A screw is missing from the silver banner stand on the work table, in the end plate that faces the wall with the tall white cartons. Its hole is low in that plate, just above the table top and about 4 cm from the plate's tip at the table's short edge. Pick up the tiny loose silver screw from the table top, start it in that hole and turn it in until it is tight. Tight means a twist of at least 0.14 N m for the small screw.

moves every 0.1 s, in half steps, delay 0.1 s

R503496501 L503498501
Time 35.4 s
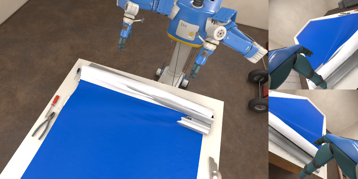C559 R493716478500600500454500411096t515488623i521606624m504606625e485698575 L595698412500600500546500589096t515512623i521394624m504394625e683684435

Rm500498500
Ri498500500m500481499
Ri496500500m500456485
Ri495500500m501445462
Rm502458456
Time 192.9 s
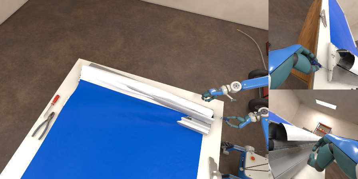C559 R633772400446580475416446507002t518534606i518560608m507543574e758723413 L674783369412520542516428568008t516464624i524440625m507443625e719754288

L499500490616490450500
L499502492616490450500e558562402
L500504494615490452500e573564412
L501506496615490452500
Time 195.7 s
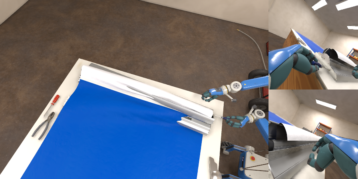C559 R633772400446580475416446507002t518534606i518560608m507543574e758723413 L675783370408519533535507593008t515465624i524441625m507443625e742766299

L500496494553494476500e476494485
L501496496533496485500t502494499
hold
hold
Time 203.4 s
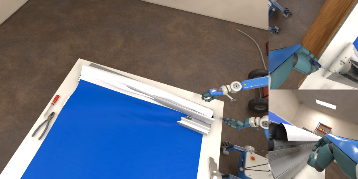C559 R633772400446581475416446507002t518534606i518560608m507543574e758723413 L673784368413515548493402518008t516464624i523440626m507443625e748775283

Lt500495499
hold
L499496498
hold
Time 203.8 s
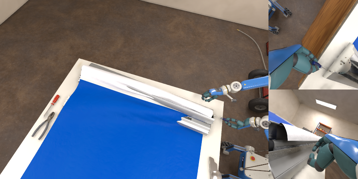C559 R633772400446581475416446507002t518534606i518560608m507543574e758723413 L674784368413515548493402518008t515465624i523440625m507443625e748775283

hold
L499498498
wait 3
L504496499
L506496498
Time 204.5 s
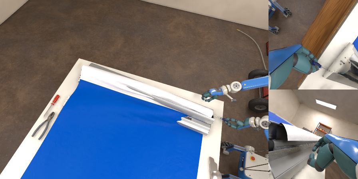C559 R633772400446581475416446507002t518534606i518560608m507543574e758723413 L673784368413515548493402518008t515465625i523441625m507443625e748775283

L506494498
L505492496
hold
hold
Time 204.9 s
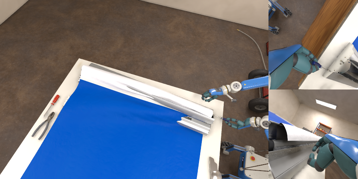C559 R633772400446581475416446507002t518534606i518560608m507543574e758723413 L674783368413515548493402518008t515465625i523441625m507443625e748775283

hold
hold
hold
L500498500
hold
hold
L499496498
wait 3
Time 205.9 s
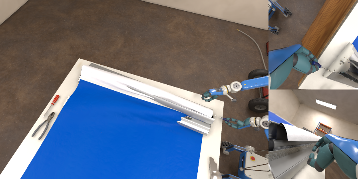C559 R633772400446581475416446507002t518534606i518560608m507543574e758723413 L673783368413515548493402518008t515465625i523441625m507443625e748775283

hold
hold
hold
hold
L499496498
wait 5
L499498498
hold
hold
hold
hold
L502498499
hold
hold
hold
hold
L499498498
hold
hold
L500496500487502506500
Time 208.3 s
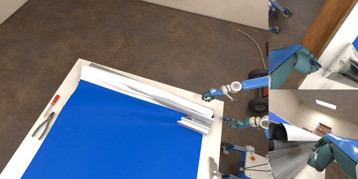C559 R633772400446581475416446507002t518534606i518560608m507543574e758723413 L673783368413515548493402518008t515465624i523441625m507443625e748775283

L500496500470502512500
L501494502456504519500
L501496502446504523500
L501494504443506526500e467476526
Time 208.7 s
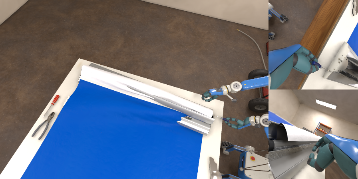C559 R633772400446581475416446507002t518534606i518560608m507543574e758723413 L673783368413517546500406534008t515465624i523441625m507443625e746774285

L501496504445506523500
L500496500465504516500
hold
L499498498498500501500
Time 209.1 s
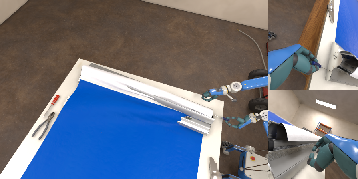C559 R633772400446581475416446507002t518534606i518560608m507543574e758723413 L674783369412519544514423563008t515465624i523441625m507443625e741770289

L499498498
Lt502494498i500504498
L501498497500500500500
hold
L503498497511498496500
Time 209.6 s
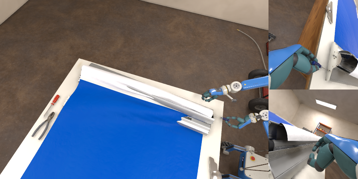C559 R633772400446581475416446507002t518534606i518560608m507543574e758723413 L673783369412520543514424563008t515464624i524440625m507443625e741770290

L502498495532496487500
L502500493555494477500e523520475
L499500492574494469500
L499500492568494470500
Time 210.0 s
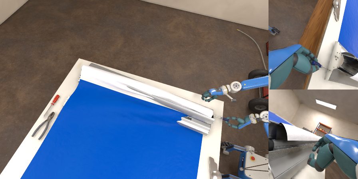C559 R633772400446581475416446507002t518534606i518560608m507543574e758723413 L674783369412518545507413549008t515464624i524440625m507443625e743772288

L500498494544496481500
L501496497519498494500
L502496499506500498500
L502498499
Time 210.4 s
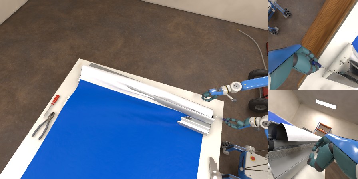C559 R633772400446581475416446507002t518534606i518560608m507543574e758723413 L673783368413515548493402518008t515464624i524440625m507443625e749776284

hold
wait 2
L504498499
L504498501
L505498502
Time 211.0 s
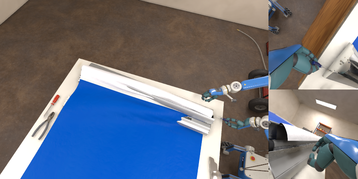C559 R633772400446581475416446507002t518534606i518560608m507543574e758723413 L674783368414515548493402518008t515464624i524440625m507443625e749776284

L503498503
hold
hold
hold
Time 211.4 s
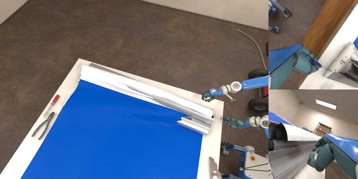C559 R633772400446581475416446507002t518534606i518560608m507543574e758723413 L674783369413515548493402518008t515464624i524440625m507443625e749776284

hold
L499496498
hold
hold
L500498500
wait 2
L499496498
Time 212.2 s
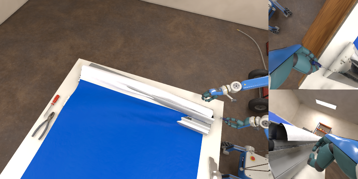C559 R633772400446581475416446507002t518534606i518560608m507543574e758723413 L674783369414515548493402518008t515464624i524440625m507443625e749775284

hold
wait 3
L502496499e492498496
hold
hold
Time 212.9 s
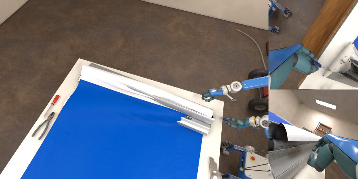C559 R633772400446581475416446507002t518534606i518560608m507543574e758723413 L674783369414515548493402518008t515464624i524440625m507443625e749775284

L501496497
hold
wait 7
L500496500484502508500
L501496502463504517500
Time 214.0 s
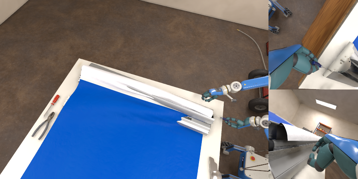C559 R633772400446581475416446507002t518534606i518560608m507543574e758723413 L674783369414515548493402518008t515464624i524440625m507443625e748775284

L501496502445506525500
L503498503434506529500e464472529
L503498503428506531500
L503498501430506530500
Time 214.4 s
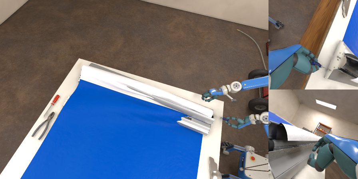C559 R633772400446581475416446507002t518534606i518560608m507543574e758723413 L674783370413518546507413548008t515464624i524440625m507443625e743772288

L503498501434506529500e472472531
L503498501443506524500
L500498500463502515500
L501498497
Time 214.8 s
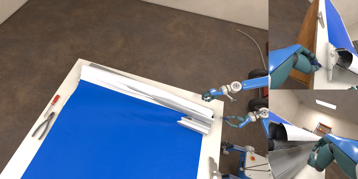C559 R633772400446581475416446507002t518534606i518560608m507543574e758723413 L674783370411520540523444580008t515464624i524440625m507443625e738767293

hold
hold
hold
L502498499491502505500
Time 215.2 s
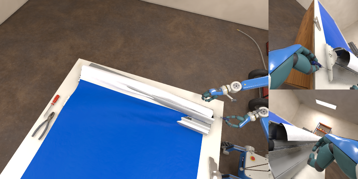C559 R633772400446581475416446507002t518534606i518560608m507543574e758723413 L674783370410521539525451583008t515464624i524440625m507443625e738766295

L500498500478504510500
L500500500465504516500
L500498500456504519500e484480520
L501500502446506523500e474470524
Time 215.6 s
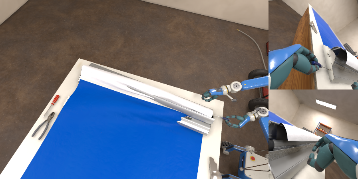C559 R633772400446581475416446507002t518534606i518560608m507543574e758723413 L674784370410521537529466589008t515464624i524440625m507443625e737765296

L498500501443506526500e472468524
L497500499460504518500
hold
L499496498496500501500
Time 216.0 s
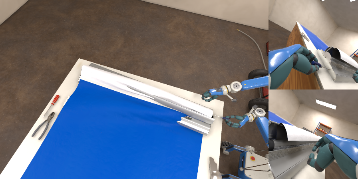C559 R633772400446581475416446507002t518534606i518560608m507543574e758723413 L674784371408519534535500594008t515464624i524440625m507443625e733760299

hold
hold
L499498498507500496500
L499498498509500495500
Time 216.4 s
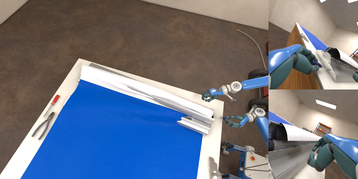C559 R633772400446580475416446507002t518534606i518560608m507543574e758723413 L674784371408519534534501594008t515464624i524440625m507443625e733760300

L499500498485502505500
L500502500450504521500e488476521
L500504500414508538500
L497502499393510547500
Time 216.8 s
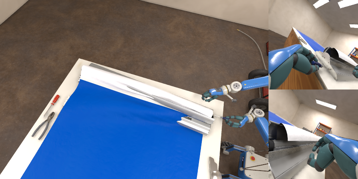C559 R633772400446581475416446507002t518534606i518560608m507543574e758723413 L674784371407519532535520591008t515464624i524440625m507443625e733759301

L499504496382512551500
L498502494382512551500e495516466
L497504492380512551500
L497506491382512551500e459510423
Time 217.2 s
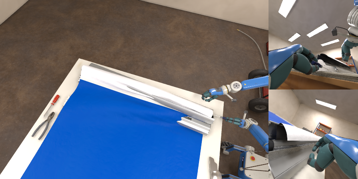C559 R633772400446580475416446507002t518534606i518560608m507543574e758723413 L674785371404510528522586546008t515464624i524440625m507443625e731758301

L497502492402510542500e446490430
L497502492422508533500e448480442
L498498494439506527500e452472457
L499498496450506521500
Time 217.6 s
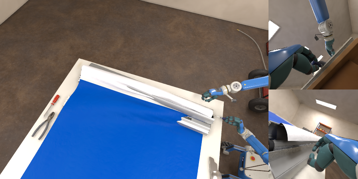C559 R633772400446581475416446507002t518534606i518560608m507543574e758723413 L673786369404502529497599485008t515464624i524440625m507443625e723757288

L499498498470504512500
L499496498487502505500
hold
hold
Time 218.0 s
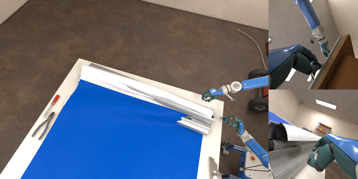C559 R633772400446581475416446507002t518534606i518560608m507543574e758723413 L673786369405500531489594467008t516464624i524440625m507443625e717754283

hold
Le507508496
Le519526481
Le532540470
Le540548467
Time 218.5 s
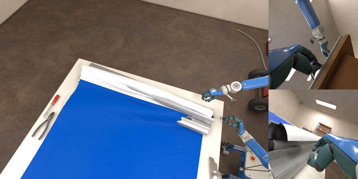C559 R633772400446581475416446507002t518534606i518560608m507543574e758723413 L673786369405500531490594467008t516464624i524440625m507443625e718755281

Le543546473
Le549546477
L502496499e551544483
Le553542488
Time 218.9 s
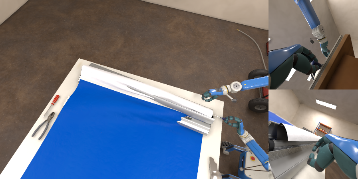C559 R633772400446581475416446507002t518534606i518560608m507543574e758723413 L673785369405501531490594467008t516464624i524440625m507443625e726764275

Le555538494
Le558534502
Le559532505
Le558528510
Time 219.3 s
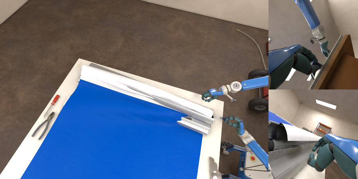C559 R633772400446581475416446507002t518534606i518560608m507543574e758723413 L673785369405500531490594467008t516464624i524440625m507443625e737772273

Le558524514
Le555520519
Le555516524
L499498498491502505500e542514511
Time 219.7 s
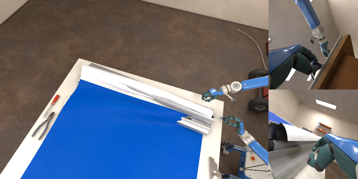C559 R633772400446581475416446507002t518534606i518560608m507543574e758723413 L673785369405501531490594467008t516464624i524440625m507443625e748777275

L499498498471504514500
L498496494443506526500
L497494492412508539500
L497494492392510548500
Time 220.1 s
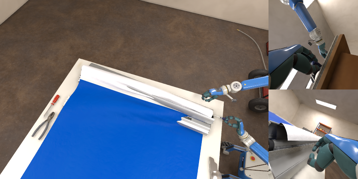C559 R633772400446580475416446507002t518534606i518560608m507543574e758723413 L673786369406499533482586451008t516464624i524440625m507443625e753780272

L497492492380512551500
L498492494388512549500
L498490494399510545500
L499492498414510538500
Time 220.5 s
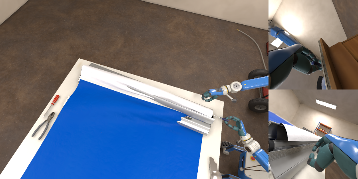C559 R633772400446581475416446507002t518534606i518560608m507543574e758723413 L673785368409497541460523411008t516464624i524440625m507443625e748778256

L500492500422508533500
L500492500422508533500e444470498
L500492500424508532500
L501492502422508533500
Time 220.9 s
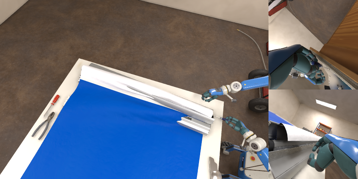C559 R633772400446581475416446507002t518534606i518560608m507543574e758723413 L673784368412500547456464418008t516464624i524440625m507443625e739773252

L501494502422506533500
L501494504417506535500e429450545
L501494504400508542500
L502494506385510548500
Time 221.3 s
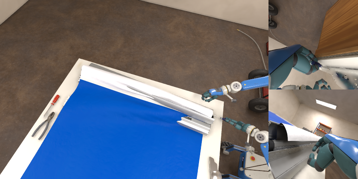C559 R633772400446581475416446507002t518534606i518560608m507543574e758723413 L673783368413506550466420451008t516464624i524440625m507443625e726765256

L502494506380512550500e438428614
L504494507380512550500
L505498509378510552500
L505500509378510552500
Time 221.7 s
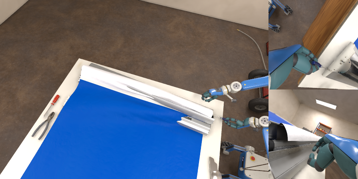C559 R633772400446581475416446507002t518534606i518560608m507543574e758723413 L673783369414516548496403524008t516464624i524440625m507443625e714752275

L504500507378510552500t500495499i499505499m499502499
L504500505378510552500
L503502503378510552500
L501502504393510545500
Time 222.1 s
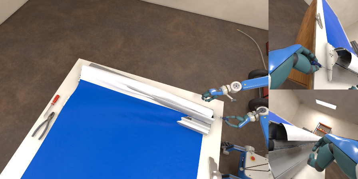C559 R633772400446581475416446507002t518534606i518560608m507543574e758723413 L673784370410520539527454585008t515465624i524441625m506443625e715742298

L501500502422506533500
L499500498450504521500
L499500496460504518500
L499502498465504514500m501500500e518514509
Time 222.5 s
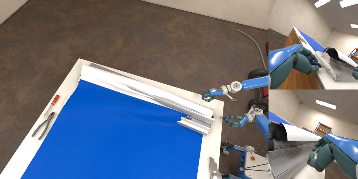C559 R633772400446580475416446507002t518534606i518560608m507543574e758723413 L674784371407518532535514593008t515465624i524441625m506444625e721740310

L499500498478502510500
hold
hold
hold
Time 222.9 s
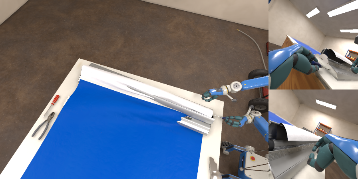C559 R633772400446580475416446507002t518534606i518560608m507543574e758723413 L674784371406517531535531588008t515465624i524441625m507443625e724742311

hold
Le504512492
Le507522485
Le511530482
Le511530483
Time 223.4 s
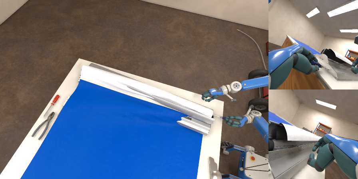C559 R633772400446580475416446507002t518534606i518560608m507543574e758723413 L674784371406517531535531588008t515465624i524441625m507443625e724744309

L501498497
L503498497
L505498496
L507498496
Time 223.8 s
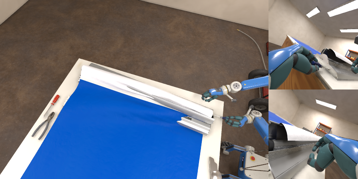C559 R633772400446581475416446507002t518534606i518560608m507543574e758723413 L674784371406517531535531588008t515465624i524441625m507443625e725748307

L507496496514498493500
L504494494537496483500t502494499m499501500
L501492496568494470500
L500492494594492460500e481518450
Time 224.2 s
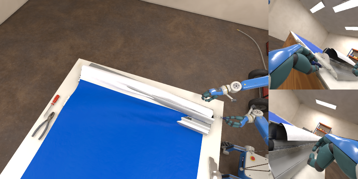C559 R633772400446580475416446507002t518534606i518560608m507543574e758723413 L675784370407519532535515592008t515465625i524441625m506443625e724748306

L498492494608490452500e481528432
L497492492614488451500e488538422
L497492492615488452500t502495498i499504499
L499494490617488452500
